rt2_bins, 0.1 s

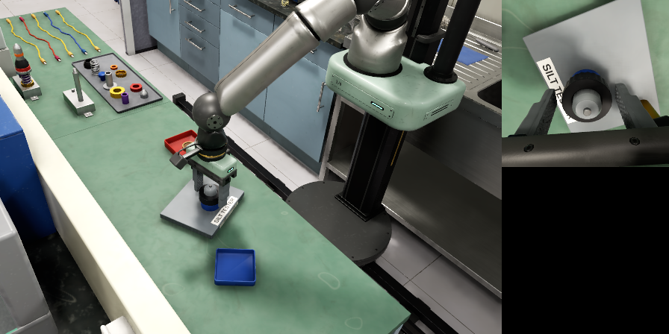R 625 56 56, 0 0 -100, 20 -98 0, 66. Camera 1043 663 768, -50 -57 -65, -79 61 7

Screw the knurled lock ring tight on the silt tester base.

0 128 128 128 128 128 152 101
